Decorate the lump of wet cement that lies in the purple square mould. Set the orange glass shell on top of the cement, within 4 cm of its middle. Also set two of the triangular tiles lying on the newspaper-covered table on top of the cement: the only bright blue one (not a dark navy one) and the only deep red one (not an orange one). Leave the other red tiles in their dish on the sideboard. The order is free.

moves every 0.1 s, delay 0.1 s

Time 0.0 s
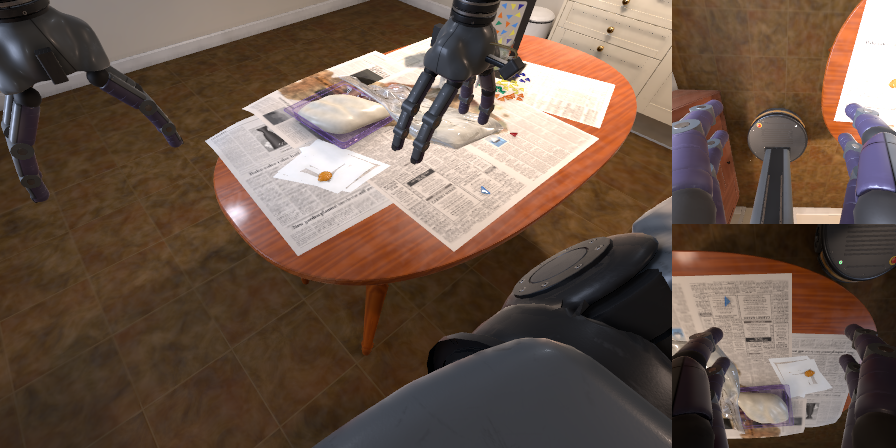C549 R544593384500600500422500438151t522413676i522587676m478587676r478413676e603498300 L419578348500600500578500562151t522588676i522412676m478412676r478588676e382527249

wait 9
R499500501t500501500i500499500m500499500r500501500
R491502504500497500500t500509500i500491500m500491500r500509500
R482505509501494501500t500512500i500488500m500488500r500512500
R474508516501493501500t500511500i500489500m500489500r500511500
R467511519501492501500t500508499i500490499m500490499r500510499
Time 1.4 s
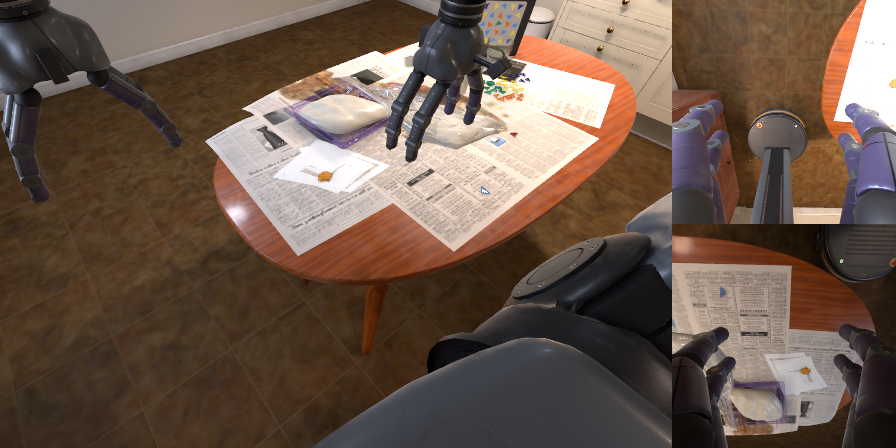C549 R537595388499600501427500432133t522424676i522576676m478576676r478424676e602501307 L419578348500600500578500562151t522588676i522412676m478412676r478588676e382527250

R463513521501492501500t500505500i500489500m500489500r500511500
R462515522502492501500t500505500i500489500m500489500r500511500
R463517522502491502500t500506500i500488500m500488500r500512500
R465517521502491502500t500508500i500489500m500489500r500511500
R467518519502491502500t500508500i500489500m500489500r500511500
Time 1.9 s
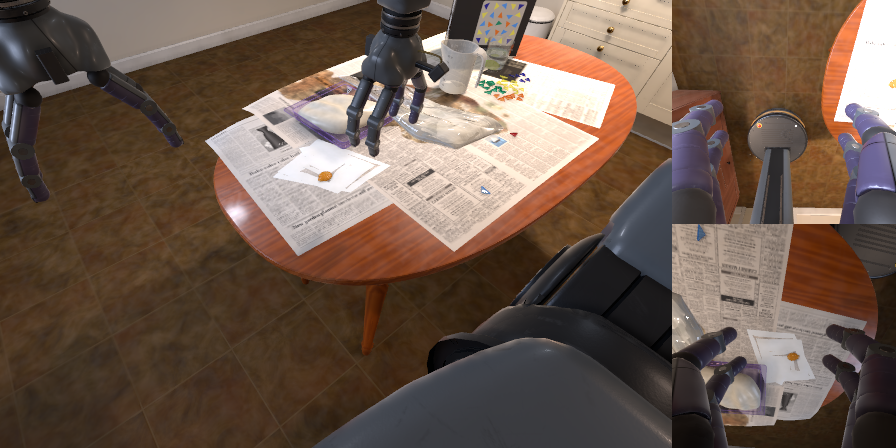C549 R519602399497600501437499422110t522432676i522561676m478561676r478439676e594507323 L419578348500600500578500562151t522588676i522412676m478412676r478588676e382527250

R469519518502490502500t500508500i500488500m500488500r500512500
R471520517502489502500t500509500i500488499m500488499r500512499
R473520515502489503500t500509500i500488493m500488493r500512493
R475520513502490503500t500509500i500488486m500488486r500512486
R478520512502490502500t500509500i500488482m500488482r500513482
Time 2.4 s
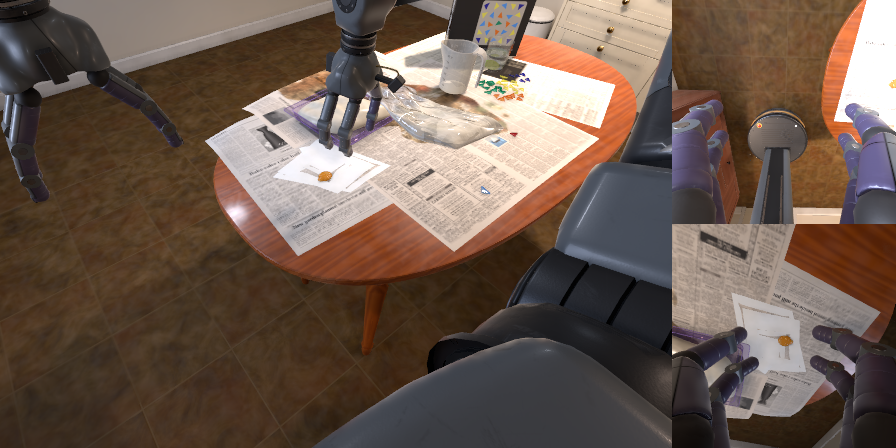C549 R503613408494600502453499412078t522446676i522543672m478543672r478457672e581511337 L419578348500600500578500562151t522588676i522412676m478412676r478588676e382527249

R480520510502489502500t500511493i500489486m500489486r500511486
R482520508502489503500t500512488i500497492m500497492r500503492
R484520507502490503500t500512484i500497498m500497498r500502498
R486520505501490502500t500512486r500501500
R489519504501490502500t500508497i500495498m500495498r500505498
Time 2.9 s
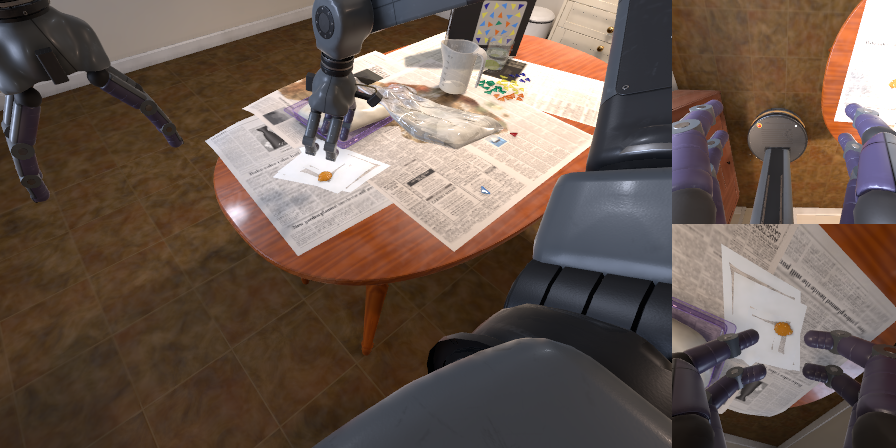C549 R493625413490600503471500404049t522464662i522532656m478532656r478468656e572516344 L419578348500600500578500562151t522588676i522412676m478412676r478588676e382527249

R491518503501490502500t500495506i500499500m500499500r500502500
R492517502501491503500t500497502
R493516501501491502500t500501494i500501501r500499501
R495514500501491502500t500506492
R497512500500492502500t500502496i500497499m500497499r500502499
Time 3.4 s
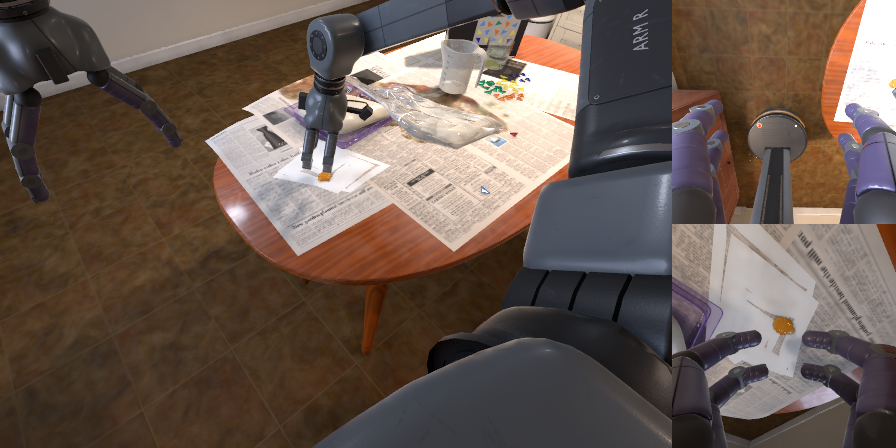C549 R488634414487599501490500401044t522467659i522530656m478530656r478471656e567522348 L419578348500600500578500562151t522588676i522412676m478412676r478588676e382527249

R498509500500493502500t500504498i500490496m500490496r500509496
R498507499500493502500t500501500i500501500m500501500r500499500
R498506499500495501500i500503501m500503501
R499506499
R499503500
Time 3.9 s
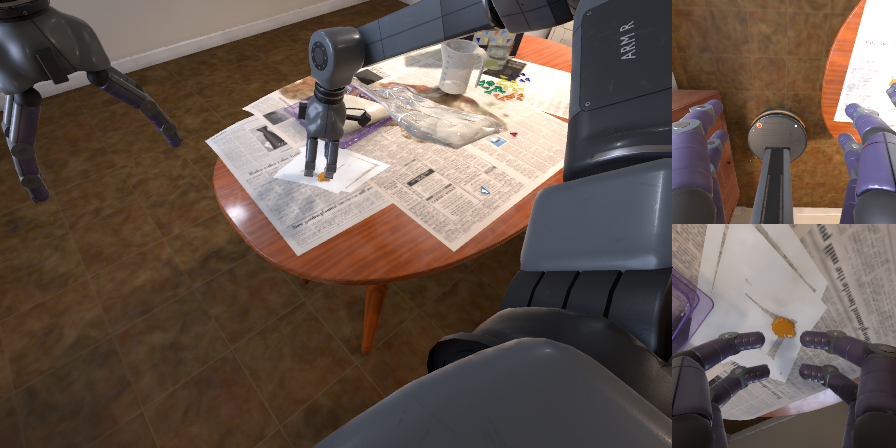C549 R487639414484599499501500400039t522470656i522528655m478528655r478472655e567525350 L419578348500600500578500562151t522588676i522412676m478412676r478588676e382527249

R500502500
hold
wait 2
R499501499
R499504499500499500500
R500506499500498500500
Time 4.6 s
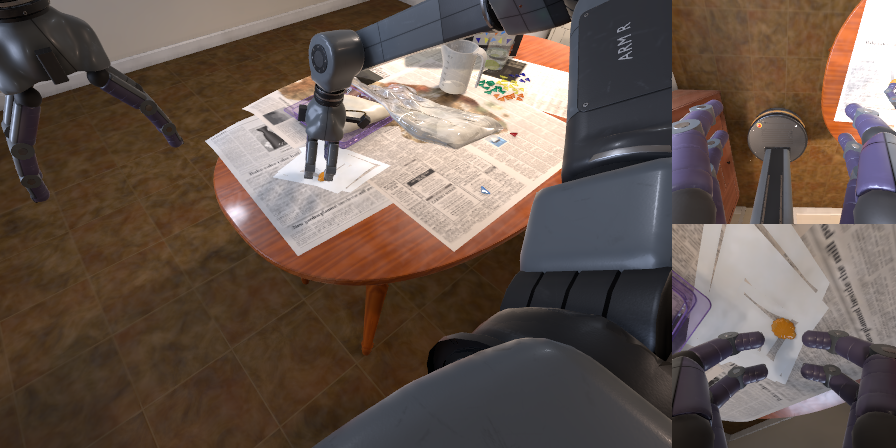C549 R487640414484599500501500400041t522470656i522529656m478530656r478470656e567526350 L419578348500600500578500562151t522588676i522412676m478412676r478588676e382527250

R500506500501498500500
R500505500
R500505499500498500500
R500505499
R499505500500499500500
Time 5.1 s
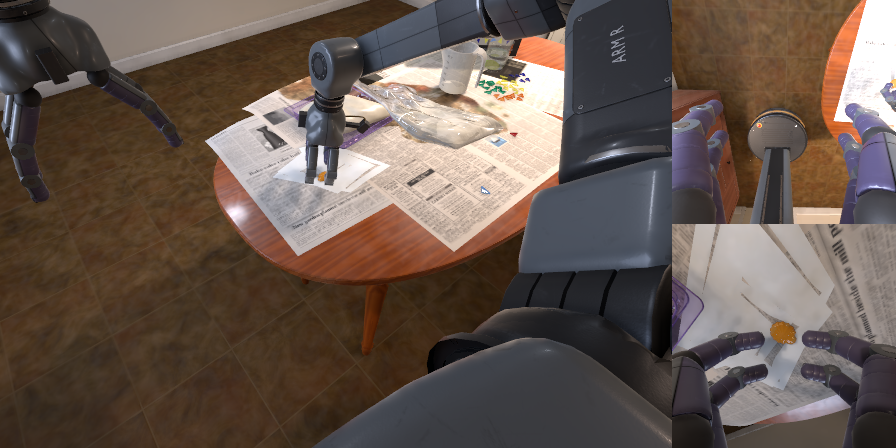C549 R487643413484599500505500400041t522470656i522529656m478530656r478470656e566527351 L419578348500600500578500562151t522588676i522412676m478412676r478588676e382527250

R499506500500499500500
R499505500500499500500
R498504500
R498504499
R498504499
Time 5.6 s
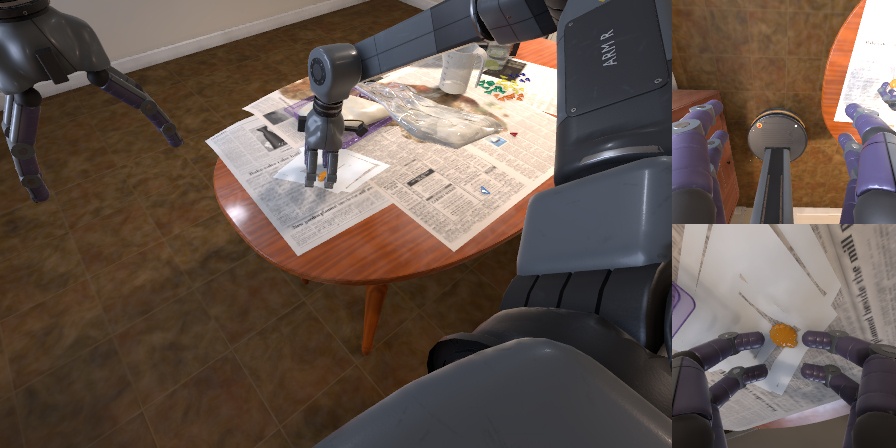C549 R486647413484599499507500400041t522470656i522529656m478530656r478470656e564528352 L419578348500600500578500562151t522588676i522412676m478412676r478588676e382527250

R498503500
R498503500
R498503500
R498504500
R498506500
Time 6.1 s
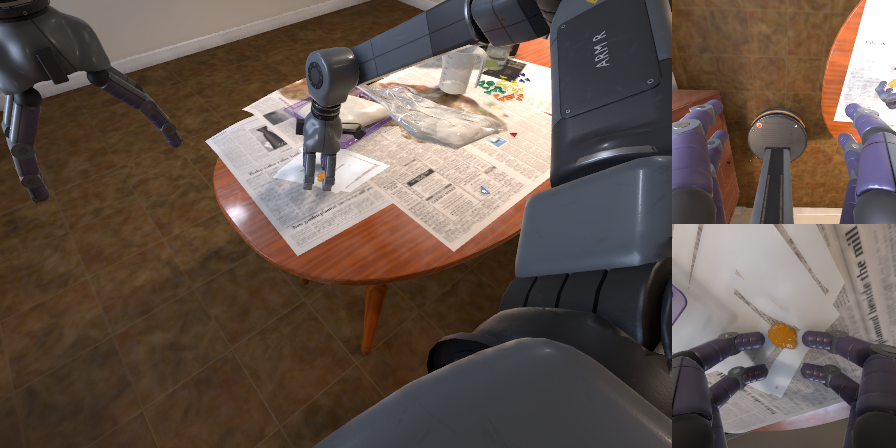C549 R485648414485599499506500400040t522470656i522529655m478530656r478470656e563529352 L419578348500600500578500562151t522588676i522412676m478412676r478588676e382527250

R501500500
Rt500500501
Ri500500501
hold
R500501500
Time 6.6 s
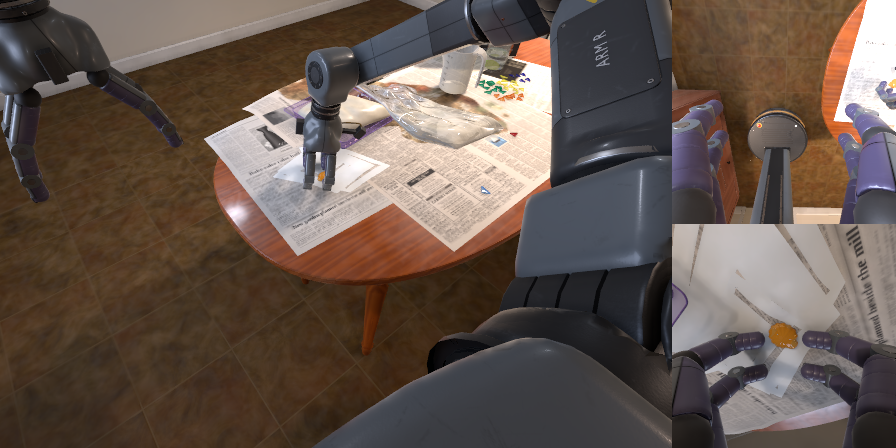C549 R485648413485599499506500400041t522470656i522530656m478530656r478470656e563529352 L419578348500600500578500562151t522588676i522412676m478412676r478588676e382527249

hold
hold
Rt500504500i500496501m500496500r500504500
Rt500505500i500495500m500495500r500505500
Rm500495500
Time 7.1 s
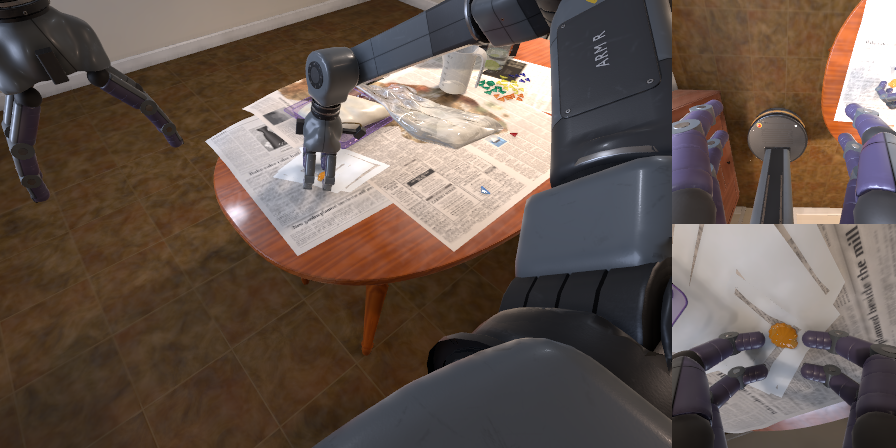C549 R485648414485599499506500400039t522471656i522529656m478529656r478471656e563529352 L419578348500600500578500562151t522588676i522412676m478412676r478588676e382527250

R500501500t500503500i500495500m500495500r500505500
Ri500495500m500495500r500505500
Rt500502500m500495500r500505500
Rt500503500i500496500m500495500r500505500
Rt500503500i500496500m500495500r500505500
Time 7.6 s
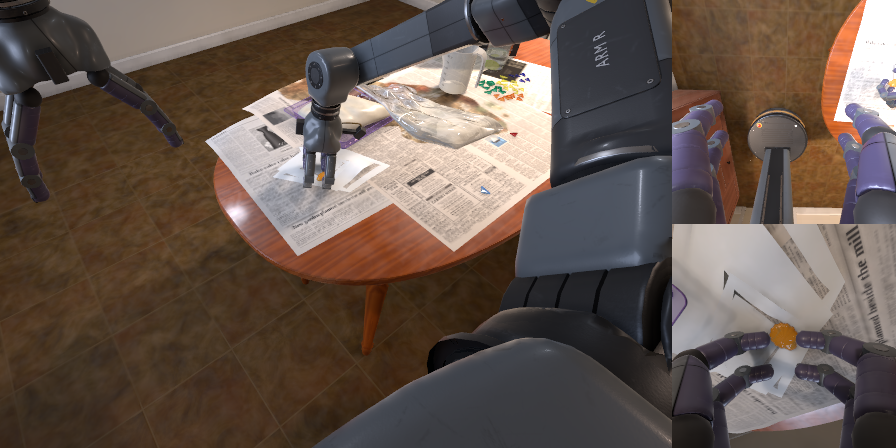C549 R485648414485599499506500400027t522476656i522522655m478521656r478478656e563529352 L419578348500600500578500562151t522588676i522412676m478412676r478588676e382527250

Rt500500501i500499500m500495500r500505500
Rt500498500i500501500m500495500r500505500
Rm500495500r500505500
Rm500495500r500505500
Rm500495500r500505500
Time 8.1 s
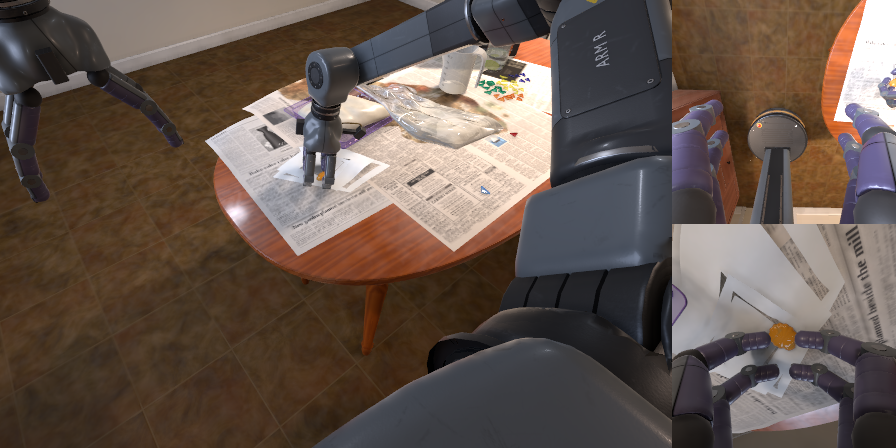C549 R485648413485599499506500400026t522477655i522522655m478514656r478485656e563529352 L419578348500600500578500562151t522588676i522412676m478412676r478588676e382527250

Rm500495500r500505500
Rm500495500r500505500
Rm500495500r500505500
Rm500495500r500505500
Rm500494500r500506500
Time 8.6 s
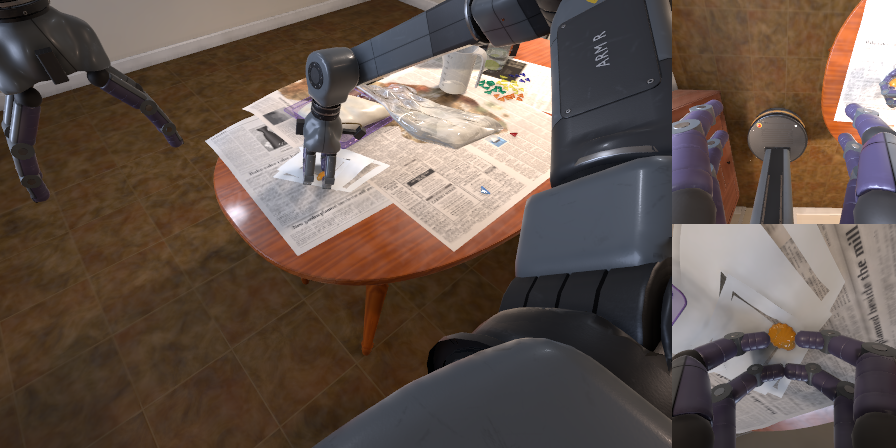C549 R485648413485599499506500400026t522476655i522522655m478508657r478492657e563529352 L419578348500600500578500562151t522588676i522412676m478412676r478588676e382527250

Rm500494499r500506499
Rt500505500i500498500m500496497r500504497
Rt500507499i500495499m500493495r500507495
Rt500508501i500496501m500494498r500506498
Rt500504499i500498499m500495497r500505497
Rt500505498i500494497m500491495r500508495
Rt500506497r500509494
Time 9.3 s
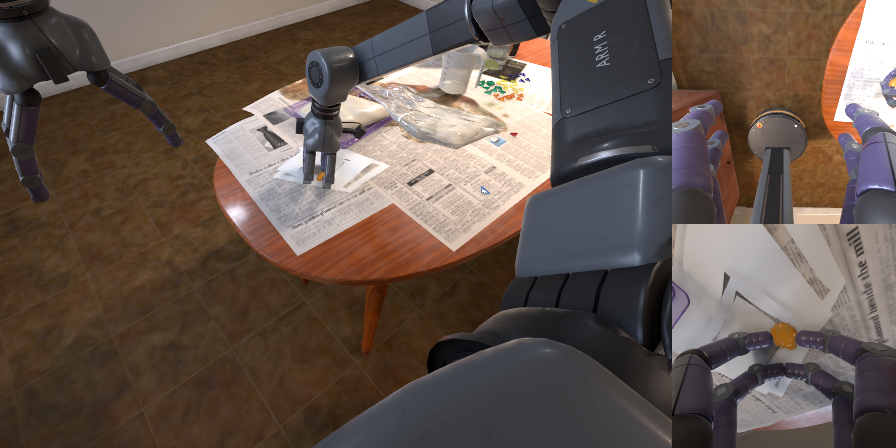C549 R485647414485599499506500400024t522480657i522523657m478507658r478492658e563529352 L419578348500600500578500562151t522588676i522412676m478412676r478588676e382527250

R500502499i500493497r500509495
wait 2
R500500499
R500499499
R500496499
R500492500
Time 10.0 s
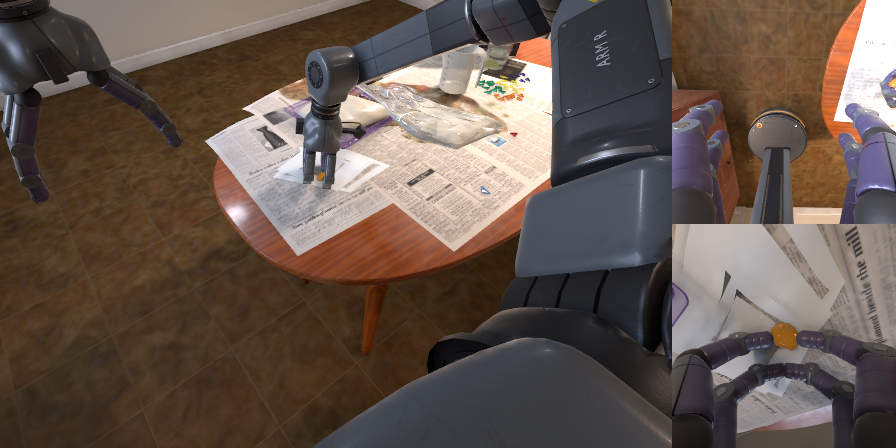C549 R485647413485599499507500400024t522480657i522523657m478507658r478493657e563528352 L419578348500600500578500562151t522588676i522412676m478412676r478588676e382527249

R500489500
R500488500
R500489500
R500491500
R500495500
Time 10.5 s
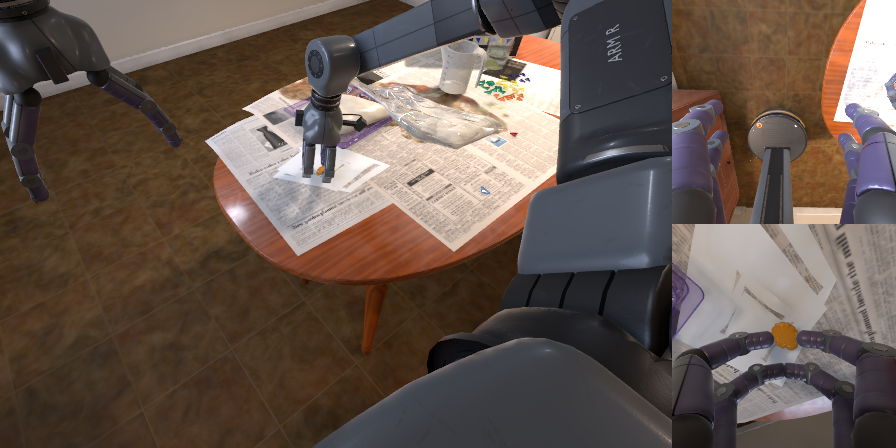C549 R485642413484599499506500400024t522480657i522523657m478507658r478493657e565526351 L419578348500600500578500562151t522588676i522412676m478412676r478588676e382527250

hold
hold
R500493503501505501500
R501485507501510503500
R503477512501513504500
